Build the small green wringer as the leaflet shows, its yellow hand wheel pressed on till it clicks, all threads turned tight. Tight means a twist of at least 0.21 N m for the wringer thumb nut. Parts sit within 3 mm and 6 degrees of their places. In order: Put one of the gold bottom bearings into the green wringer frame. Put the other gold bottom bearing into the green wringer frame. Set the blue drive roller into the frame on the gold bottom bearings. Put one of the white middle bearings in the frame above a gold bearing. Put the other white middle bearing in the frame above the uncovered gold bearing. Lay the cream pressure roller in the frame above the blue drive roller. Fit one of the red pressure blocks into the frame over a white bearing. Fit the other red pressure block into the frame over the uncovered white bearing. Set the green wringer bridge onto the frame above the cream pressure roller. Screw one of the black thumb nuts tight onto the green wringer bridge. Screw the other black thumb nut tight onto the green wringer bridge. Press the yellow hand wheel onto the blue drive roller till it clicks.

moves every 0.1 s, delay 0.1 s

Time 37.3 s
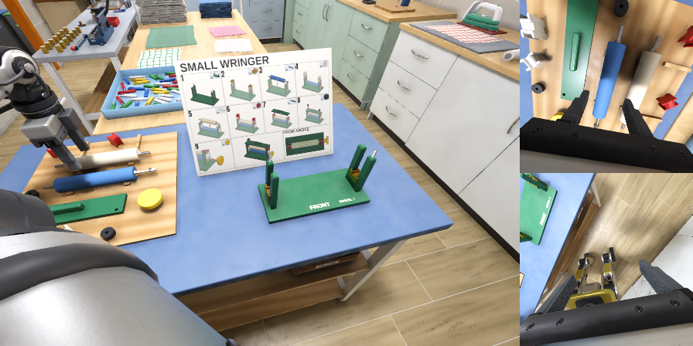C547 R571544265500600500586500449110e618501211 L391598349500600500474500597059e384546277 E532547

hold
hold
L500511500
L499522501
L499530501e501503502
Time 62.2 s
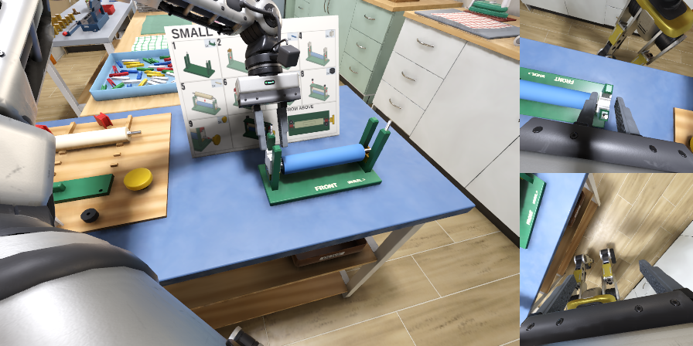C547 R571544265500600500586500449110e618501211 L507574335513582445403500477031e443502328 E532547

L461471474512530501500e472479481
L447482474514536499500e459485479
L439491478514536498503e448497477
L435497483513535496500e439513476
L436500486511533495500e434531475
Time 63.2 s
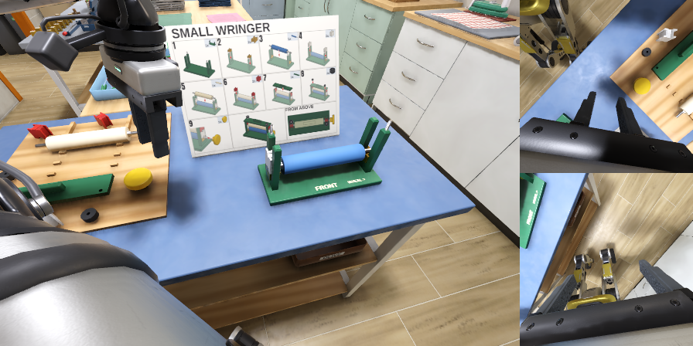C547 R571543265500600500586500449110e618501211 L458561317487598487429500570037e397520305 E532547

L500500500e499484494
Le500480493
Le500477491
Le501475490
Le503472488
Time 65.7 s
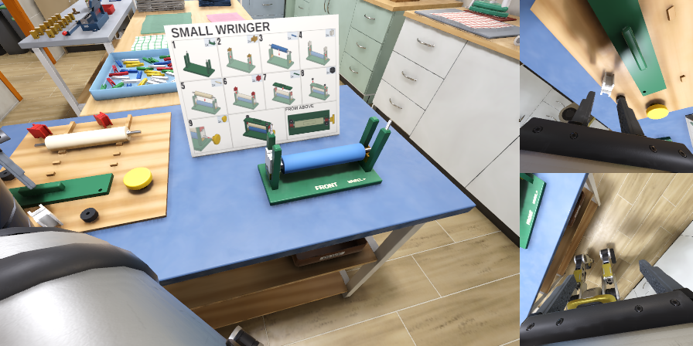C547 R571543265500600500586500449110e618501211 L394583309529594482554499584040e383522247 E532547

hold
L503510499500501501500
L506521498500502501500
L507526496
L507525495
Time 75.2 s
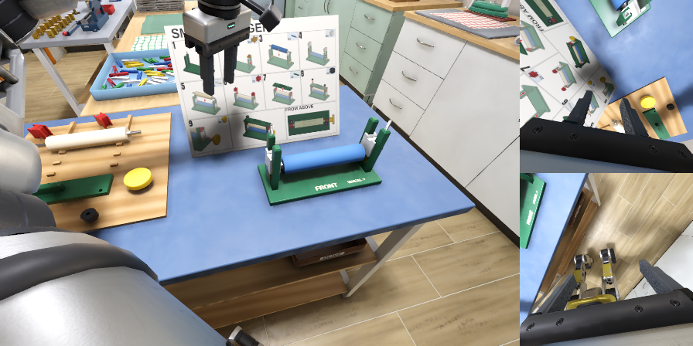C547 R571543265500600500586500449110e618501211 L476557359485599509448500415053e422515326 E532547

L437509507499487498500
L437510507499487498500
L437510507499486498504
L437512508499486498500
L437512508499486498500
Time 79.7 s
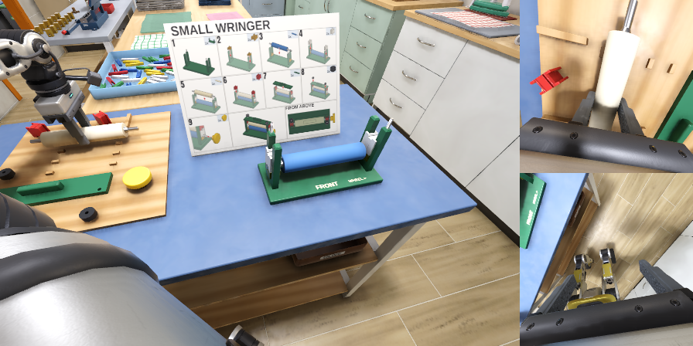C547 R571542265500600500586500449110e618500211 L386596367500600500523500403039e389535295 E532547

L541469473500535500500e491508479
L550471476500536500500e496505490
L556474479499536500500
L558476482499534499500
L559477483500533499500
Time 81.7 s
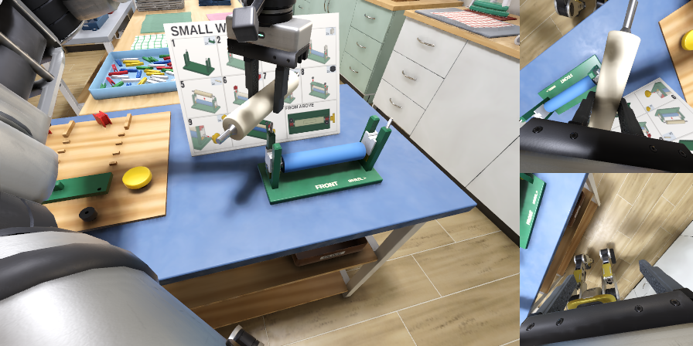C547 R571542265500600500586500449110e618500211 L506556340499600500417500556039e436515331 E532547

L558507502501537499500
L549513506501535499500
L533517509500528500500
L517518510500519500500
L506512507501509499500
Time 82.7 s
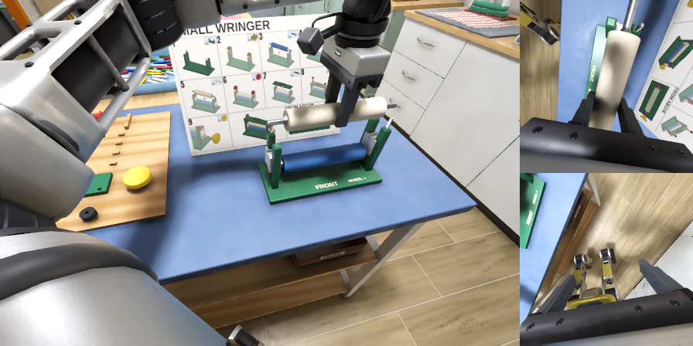C547 R571542265500600500586500449110e618500211 L535564344500600500474500597039e464518334 E532547

hold
L499498500
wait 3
L500509499
L500520500
L499527500500501500500
L499527500
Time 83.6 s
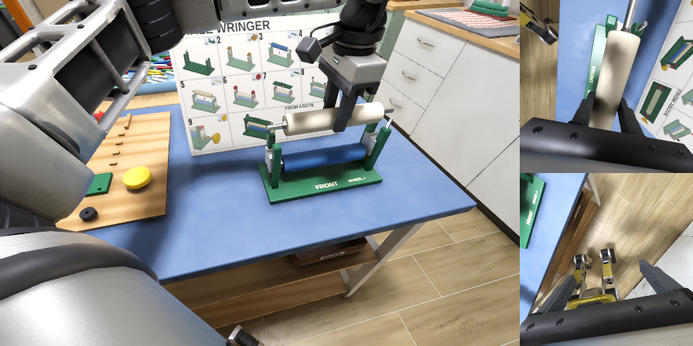C547 R571542265500600500586500449110e618500211 L535568344500600500474500597039e463520335 E532547

L500523500
L500518499
L500514499
L500511500
L500506500
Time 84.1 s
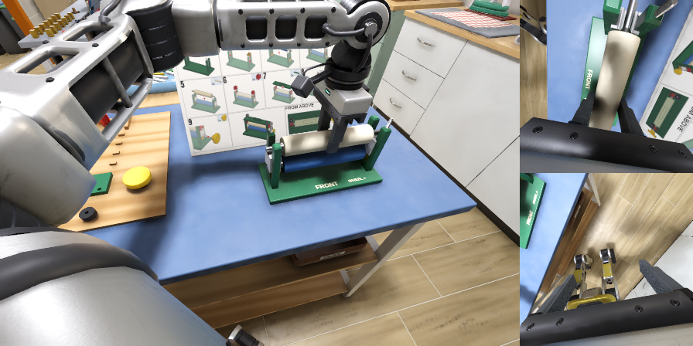C547 R571542265500600500586500449110e618500211 L534580344500600500475500597039e463526336 E532547

hold
hold
L500500500500500500510
L500500500500500500509
hold
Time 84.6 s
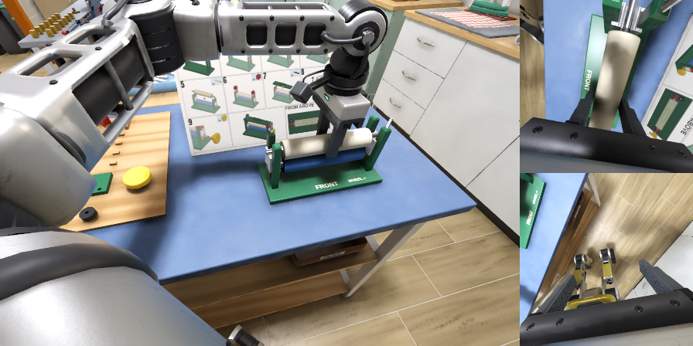C547 R571542265500600500586500449110e618500211 L534582344500600500475500597049e463527336 E532547

hold
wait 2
L500487500
L498472500
L488458502500501502500
L474454504499503505497
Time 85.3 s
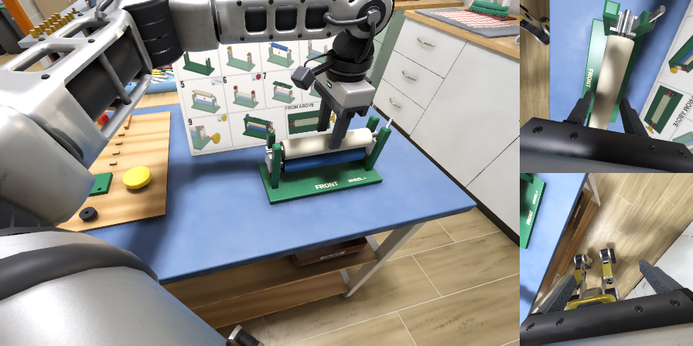C547 R571542265500600500586500449110e618500211 L534574344500600500475500597048e462524335 E532547

L456461508498504506500
L441474511498504507500e458484497
L433485513499504507500e451484494
L432491513499504507500e450486490
L432496513499503507500e451493488
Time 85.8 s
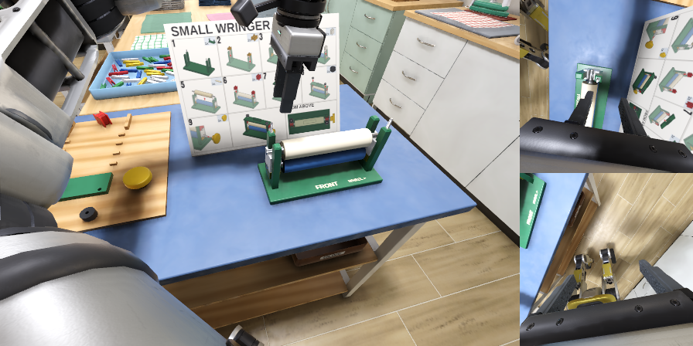C547 R571542265500600500586500449110e618500211 L506559349489599498482500598045e446515333 E532547

L431499513499503507500e452499486
L431501513499503506500e453501483
L431502513499503506500e455506481
L431504513499504506500e459513481
L432505514499504507497e462516480
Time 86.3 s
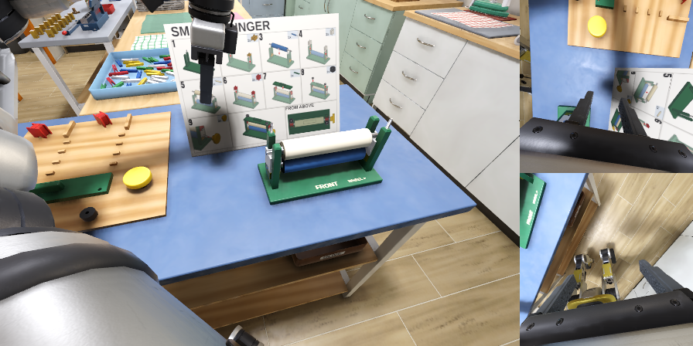C547 R571542265500600500586500449110e618500211 L469558355478598498488500599045e420515325 E532547

L432506514500503507500e467516480
L432507514500503506500e469516478
L431508514500503506500e472517478
L432508514500503506500e475516477
L432509514500503507500e479516479
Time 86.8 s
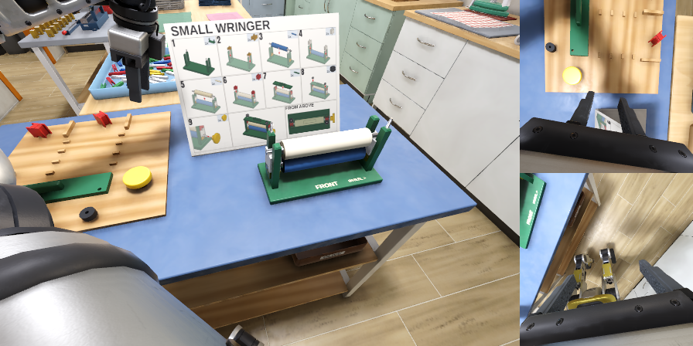C547 R571542265500600500586500449110e618501211 L433562361468595498494500600042e402524313 E532547

L432510514501503507500
L432511514501503507500
L432512514501503506500
L432512515501503506500
L432512515501504507500
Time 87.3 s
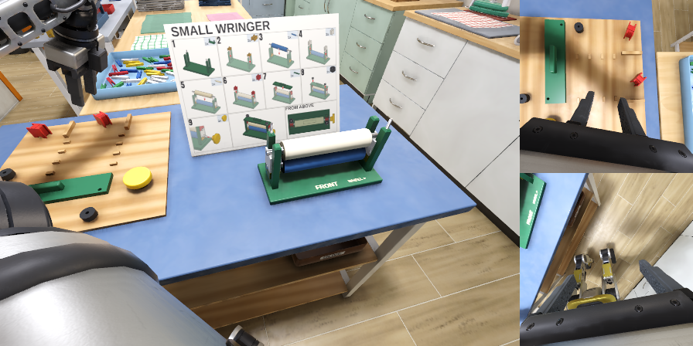C547 R571543265500600500586500449110e618500211 L397568367459591500500500600042e393533303 E532547

L432513515501504508500e497510493
L432515514501504508500e499508496
L434516514501504507500
L438516514501504507500
L451516511501504508500
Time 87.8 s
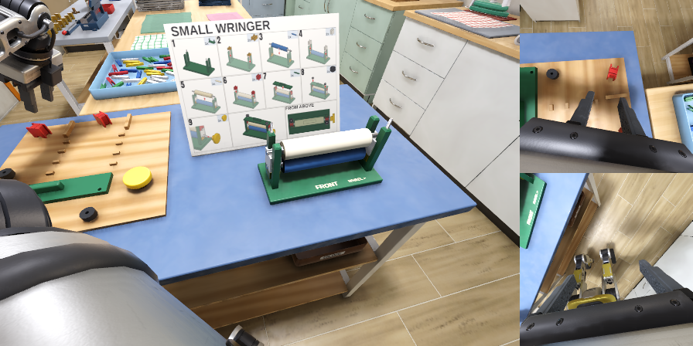C547 R571542265500600500586500449110e618500211 L362577373449586503507501600042e392537299 E532547

L467513508502503507500
L484507506502502504500
L495501503
hold
hold
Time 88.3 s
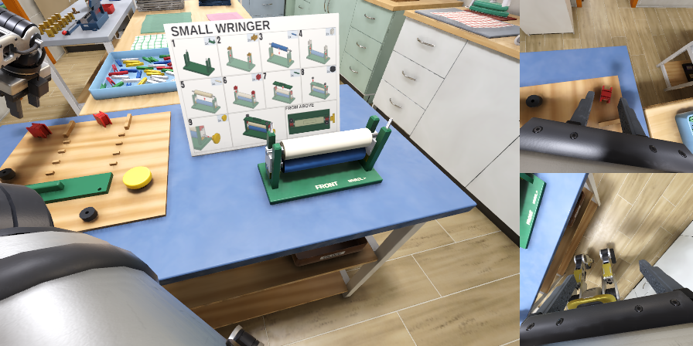C547 R571542265500600500586500449110e618500211 L350581375443582506510500599042e392535301 E532547

L500500501
hold
L498506502
L494516503
L492523504500499500500
L492526503
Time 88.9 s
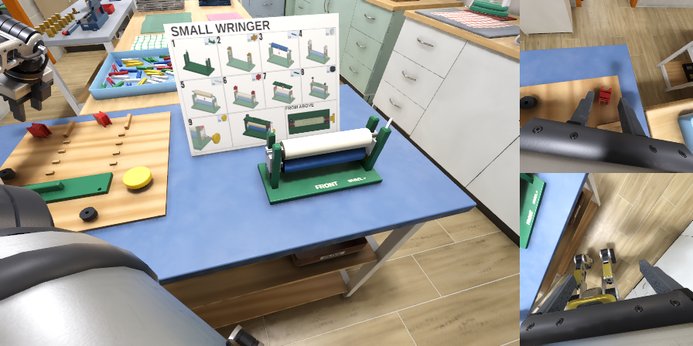C547 R571542265500600500586500449110e618500211 L348586376443582506510500599042e393535302 E532547

L493523501
L494518500
L496512501
hold
hold
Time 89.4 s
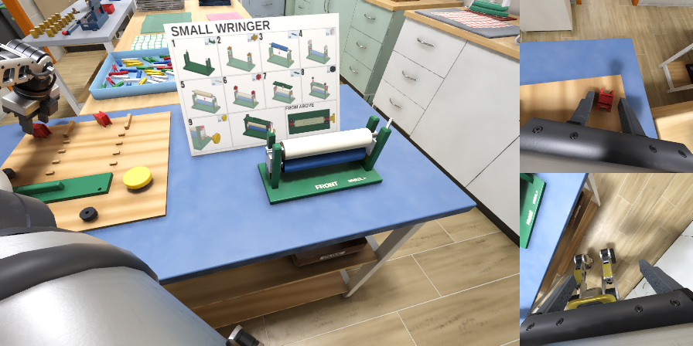C547 R571542265500600500586500449110e618500211 L345595377443582506509500600042e396533307 E532547

hold
L500500499500500500467
hold
L500500500
hold
hold
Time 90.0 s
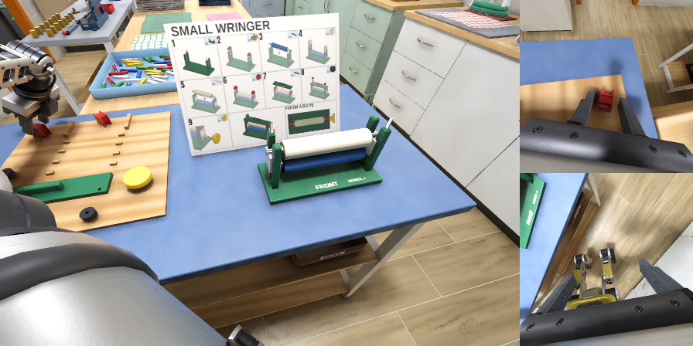C547 R571542265500600500586500449110e618500211 L345595377443582506509500600042e396533307 E532547

hold
hold
hold
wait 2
L501488499500499500500
L505477498500496498500
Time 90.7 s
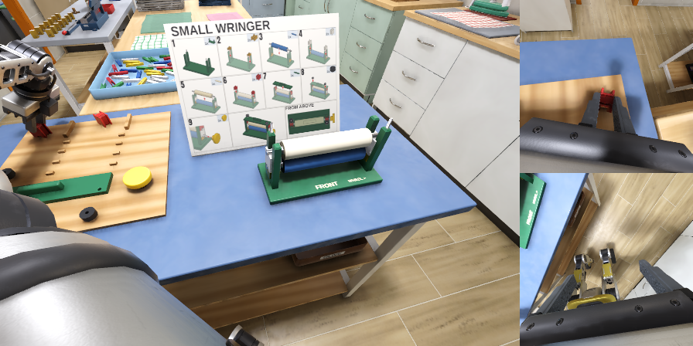C547 R571542265500600500586500449110e618500211 L345595377443582505509500600022e396533307 E532547

L524473493500487489500
L544474488500479481500
L558476485501476476500
L564480484503477474500
L566483484505479475500
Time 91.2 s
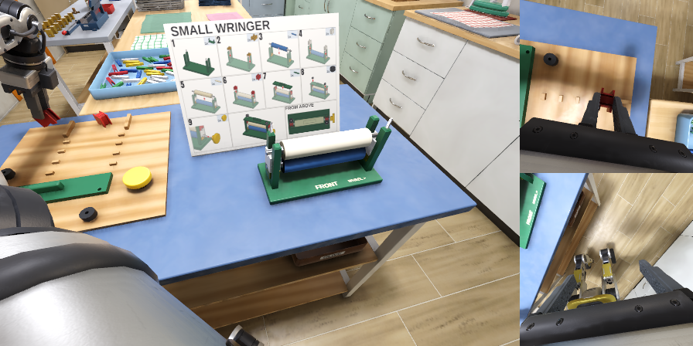C547 R571542265500600500586500449110e618500211 L365581372468595494479499598022e395532305 E532547

L567483484506480478500
L566484485507481481500
L565484486507481483500
L565485486507481486500
L565485486506481489500
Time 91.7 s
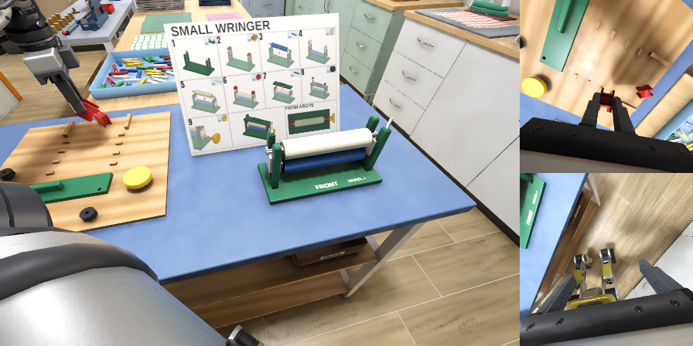C547 R571542265500600500586500449110e618500211 L399573365503600503446499584022e390538296 E532547

L564486486505482492500
L563487486503482494500
L562488484501482497500
L562488484499481499500
L562488484496481502500
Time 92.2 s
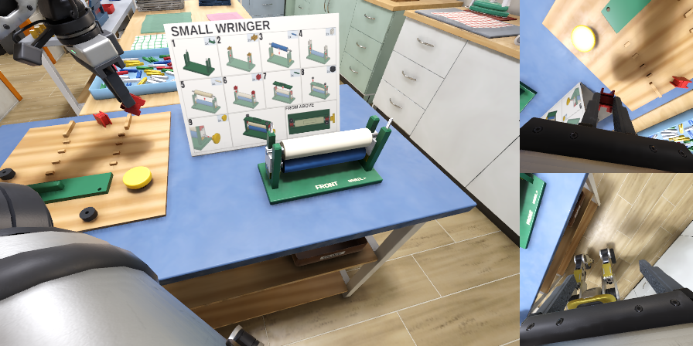C547 R571542265500600500586500449110e618500211 L432565358510599513421499562022e389539295 E532547

L562489483493482503500
L561490481490482504500e530464536
L560491480488481505500
L559489480485480506500
L561491479481480505500
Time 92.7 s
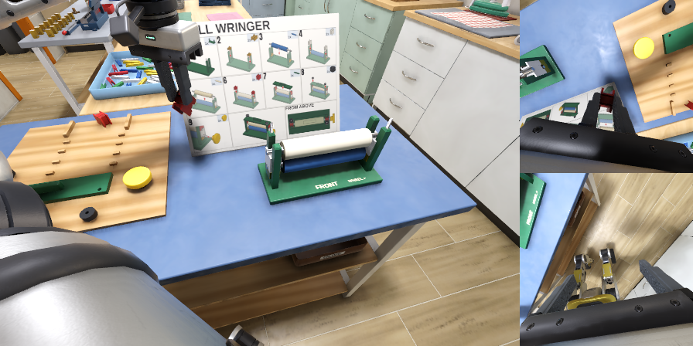C547 R571542265500600500586500449110e618500212 L464559350499600499405500532022e402522312 E532547

L562491479477480504500
L562492478475479503500e555480524
L561494479474478501500e550489519
L557496481475477499500e542499515
L542501486481479498500
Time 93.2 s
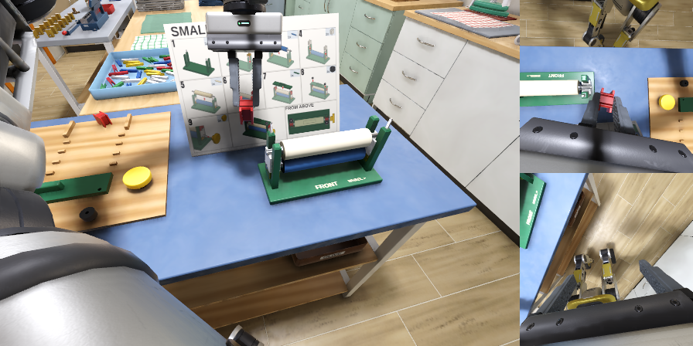C547 R571542265500600500586500449110e618500212 L497555339502590456400500494022e430510328 E532547

L525504492488484498500
L511503497494491498500
hold
hold
hold
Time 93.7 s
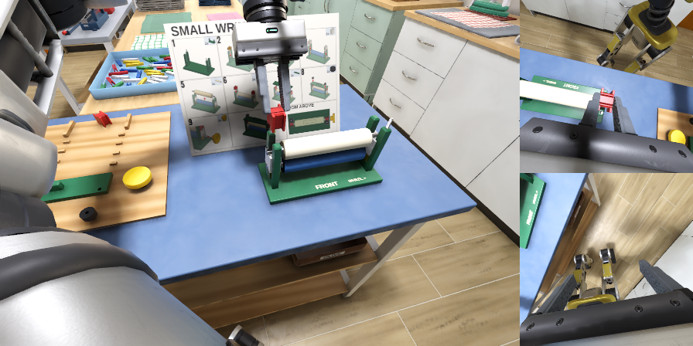C547 R571542265500600500586500449110e618500211 L507556336514582444403500475022e437512331 E532547

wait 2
L500509502501499500500
L499517502
L499519502
L500517501500500499500
L500515500
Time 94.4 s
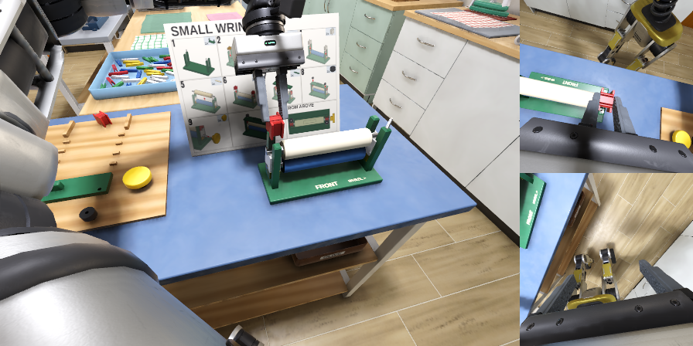C547 R571542265500600500586500449110e618500211 L507561337515582445403500474022e436514331 E532547

L500514500
L500515500
L500516501
L500513501
L500509501
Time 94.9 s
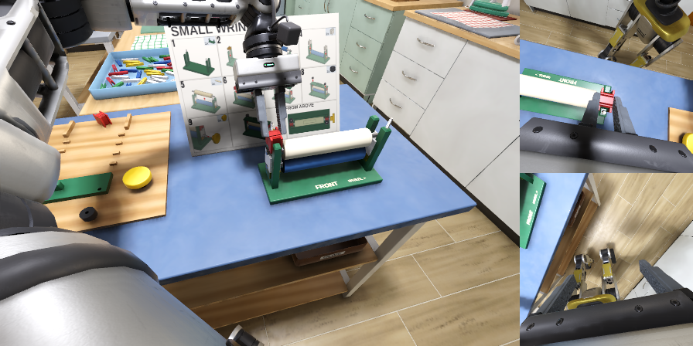C547 R571542265500600500586500449110e618500211 L507570336515582445403501474022e436517332 E532547

L500505500
hold
hold
L500501501500500500510
L500501501500500500509
